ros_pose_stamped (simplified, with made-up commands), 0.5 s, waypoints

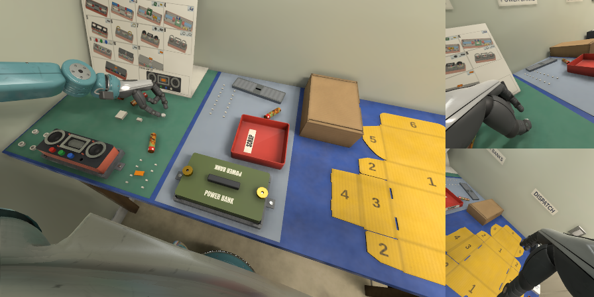R 314 -453 313, 0 0 -100, 100 0 0, 96, tips 15 -12 123, 21 106 124, 4 106 125. L 511 350 32, -1 -47 -88, -97 22 -11, 10, tips 15 -29 124, 15 -65 126, 7 -43 74. Base. Head 18 57. Camera 158 22 470, 52 17 -84, 31 -95 0
right_pose: {position: {x: 0.3144, y: -0.4529, z: 0.3127}, orientation: {x: -0.708, y: -0.707, z: 0.000, w: 0.001}}
right_gripper: {position: 0.0960}
right_thumb: {thumb_x: 0.0150, thumb_y: -0.0120, thumb_z: 0.1231}
right_index: {index_x: 0.0212, index_y: 0.1056, index_z: 0.1243}
right_middle: {middle_x: 0.0040, middle_y: 0.1063, middle_z: 0.1253}
left_pose: {position: {x: 0.5110, y: 0.3499, z: 0.0317}, orientation: {x: 0.596, y: -0.767, z: 0.188, w: 0.149}}
left_gripper: {position: 0.0102}
left_thumb: {thumb_x: 0.0149, thumb_y: -0.0290, thumb_z: 0.1241}
left_index: {index_x: 0.0149, index_y: -0.0653, index_z: 0.1255}
left_middle: {middle_x: 0.0066, middle_y: -0.0431, middle_z: 0.0742}
base: {forward: 0.0000, left: 0.0000, turn_left: 0.000}
head: {pan: 0.315, tilt: 0.994}

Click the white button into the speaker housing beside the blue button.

right_pose: {position: {x: 0.3144, y: -0.4529, z: 0.3126}, orientation: {x: -0.708, y: -0.707, z: 0.000, w: 0.001}}
left_pose: {position: {x: 0.5101, y: 0.3512, z: 0.0313}, orientation: {x: 0.701, y: -0.642, z: 0.246, w: 0.187}}
left_gripper: {position: 0.0104}
left_thumb: {thumb_x: 0.0146, thumb_y: -0.0283, thumb_z: 0.1241}
left_index: {index_x: 0.0147, index_y: -0.0653, index_z: 0.1255}
left_middle: {middle_x: 0.0065, middle_y: -0.0432, middle_z: 0.0744}
